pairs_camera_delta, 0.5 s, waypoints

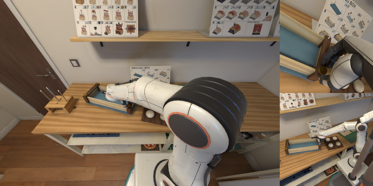R -94 92 768, 1 72 69, 43 -63 65, 30, tips 21 41 176, 34 92 178, 9 92 178, -14 57 94, -30 56 84. Base. Head 0 44. Camera 1615, 0 -72 -69

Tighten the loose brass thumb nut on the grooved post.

position x=+1 y=+5 z=+3 rotation rx=+0.3 ry=-20.3 rz=-19.3 grip=-10 thumb thumb_x=+0 thumb_y=+5 thumb_z=+0 index index_x=+0 index_y=-5 index_z=+0 middle middle_x=+0 middle_y=-7 middle_z=+0 ring ring_x=+0 ring_y=+0 ring_z=+0 little little_x=+0 little_y=+0 little_z=+0 | base forward=+0 left=+0 turn_left=+0.0
